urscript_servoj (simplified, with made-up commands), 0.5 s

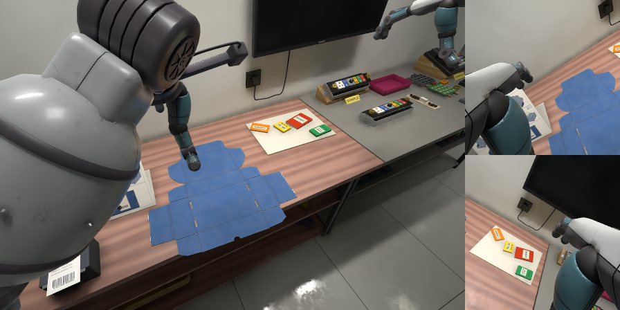R joints 17 115 16 118 92 -54 44, 639 -411 462, 2 4 -100, 100 -5 2, 119, tips 22 -45 130, 30 160 130, 6 160 131. L joints 89 49 -39 126 58 -106 54, 646 209 412, 0 0 -100, -100 0 0, 119, tips 21 45 130, 30 -160 131, 6 -160 131. Torso joints 465. Base. Camera 276 251 697, 67 -28 -69, -42 -91 -4
right: servoj([0.3028, 2.0133, 0.2755, 2.0557, 1.6046, -0.9374, 0.7733])
right: rq_move(0)
right: set_thumb([0.022, -0.045, 0.130])
right: set_index([0.030, 0.160, 0.130])
right: set_middle([0.006, 0.160, 0.131])
left: servoj([1.5559, 0.8613, -0.6822, 2.1960, 1.0111, -1.8565, 0.9455])
left: rq_move(0)
left: set_thumb([0.021, 0.045, 0.130])
left: set_index([0.030, -0.160, 0.131])
left: set_middle([0.006, -0.160, 0.131])
set_torso([0.465])
set_base([0.000, 0.000, 0.0000])

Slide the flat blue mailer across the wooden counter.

right: servoj([0.3684, 1.8840, 0.2066, 2.0365, 1.5356, -0.9661, 0.7880])
right: set_middle([0.006, 0.161, 0.132])
left: servoj([1.5570, 0.8602, -0.6833, 2.1953, 1.0103, -1.8577, 0.9454])
left: set_thumb([0.021, 0.044, 0.130])
set_base([0.000, 0.000, -0.0001])
